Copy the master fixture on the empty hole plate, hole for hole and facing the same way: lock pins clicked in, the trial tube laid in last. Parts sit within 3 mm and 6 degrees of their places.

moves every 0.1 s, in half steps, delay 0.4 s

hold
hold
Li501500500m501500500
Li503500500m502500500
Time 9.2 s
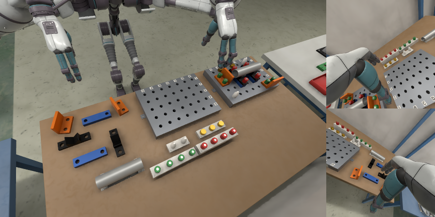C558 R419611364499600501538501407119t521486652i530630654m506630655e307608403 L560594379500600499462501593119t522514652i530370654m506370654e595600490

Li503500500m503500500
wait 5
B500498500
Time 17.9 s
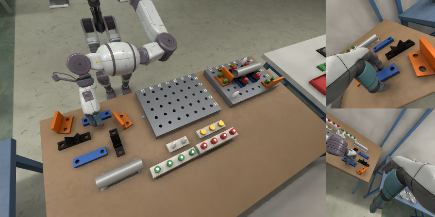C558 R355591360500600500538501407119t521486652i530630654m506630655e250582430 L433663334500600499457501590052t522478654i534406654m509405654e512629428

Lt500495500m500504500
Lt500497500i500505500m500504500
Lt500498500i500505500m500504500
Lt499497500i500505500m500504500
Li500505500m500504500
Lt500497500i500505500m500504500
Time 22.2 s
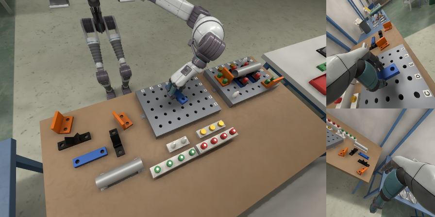C558 R355591360500600500538501407119t521486652i530630654m506630655e250582430 L532642363501600498580500560030t521468653i534418654m509417654e564614483

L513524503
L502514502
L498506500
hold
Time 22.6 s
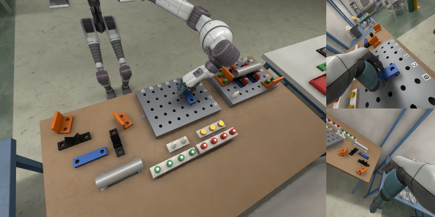C558 R355591360500600500538501407119t521486652i530630654m506630655e250582430 L545648366500600499590500544030t521468653i534418654m509417654e564614483

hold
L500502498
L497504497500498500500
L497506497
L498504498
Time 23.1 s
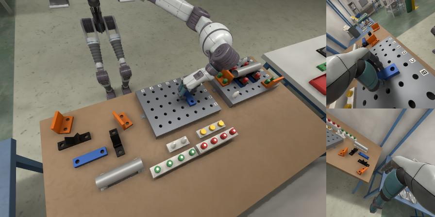C558 R355591360500600500538501407119t521486652i530630654m506630655e250582430 L545651367501600500590499544030t521468653i534418654m509417654e563615483

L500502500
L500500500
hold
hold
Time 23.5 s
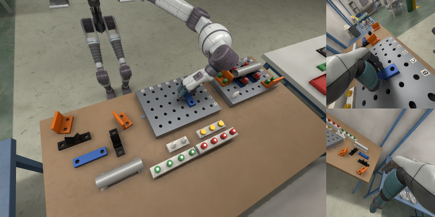C558 R355591360500600501538501407119t521486652i530630654m506630655e250582430 L545652366501600500590499544030t521468653i534418654m509417654e563616483

L500502500t501485497i499508498m500507498
Lt499500500i500501500m500501500
Lt500501500i500499500m500499500
Li500499500
Li500499500m500499500
Lt500500499i500499500m500499500
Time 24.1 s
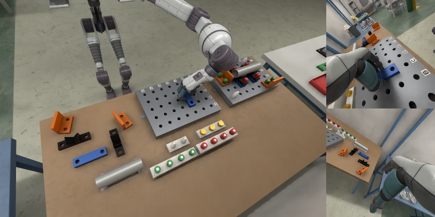C558 R355591360500600500538501407119t521486652i530630654m506630655e250582430 L545652366501600500590499544030t521468653i534418654m509417654e563616483

Lt500504500i500495500m500495500
Lt500508500i500490500m500490500
Lt501509500i500490500m500490500
Lt501506500m500494500
Lt500502500i500498500
hold
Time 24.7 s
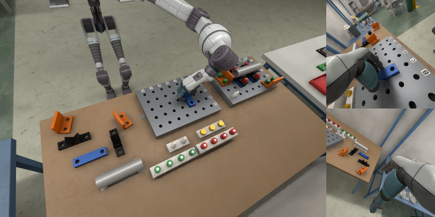C558 R355591360500600500538501407119t521486652i530630654m506630655e250582430 L545652366501600500590499544037t521471653i534415655m509414654e563616483

L500492500
L500482500
L493464495500496500500
L480450486500490500500
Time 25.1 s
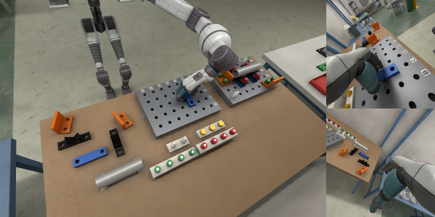C558 R355591360500600500538501407119t521486652i530630654m506630655e250582430 L545652366501600500590499544055t521480653i534405655m509405654e563616483

L458448468500482500500
L434462451500474500500e491488471
L418476438500466500500e489490468
L411486434498464500500e484498465
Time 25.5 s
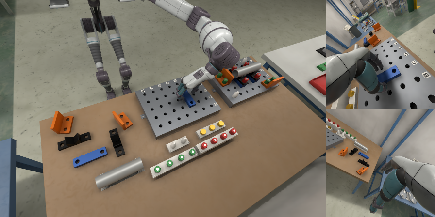C558 R355591360500600500538501407119t521486652i530630654m506630655e250582430 L544647366501600500589499546054t521479653i534405655m509405654e563615482

L409492434498462500500e481502459
L409496434498462500500e478502456
L407498433498462500500e475498454
L406498431496462501500
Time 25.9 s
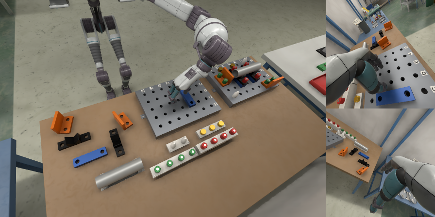C558 R355591360500600501538501407119t521486652i530630654m506630655e250582430 L530640355501600501578499563054t521479653i534405655m509405654e562612477

L407498433496460501500
L407500433498460500500
L407500433498462498500
L407498433498462498500
